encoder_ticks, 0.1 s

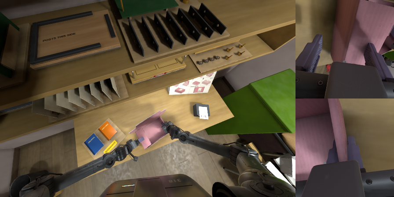R joints 8 41 -74 90 7 -33 49, 321 -161 23, 44 23 -87, 46 -89 0, 13. L joints -2 45 -75 104 4 -24 107, 189 68 77, 29 -54 -79, 36 -70 62, 78. Torso joints 745. Base. Head -5 69. Camera 216 -5 973, 36 -3 -93, -9 -100 0
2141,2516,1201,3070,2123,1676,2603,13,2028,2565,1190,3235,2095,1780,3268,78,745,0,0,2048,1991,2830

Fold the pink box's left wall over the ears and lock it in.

2135,2508,1193,3052,2153,1703,2592,4,2056,2519,1193,3238,2058,1682,3282,56,744,0,0,2048,1991,2830
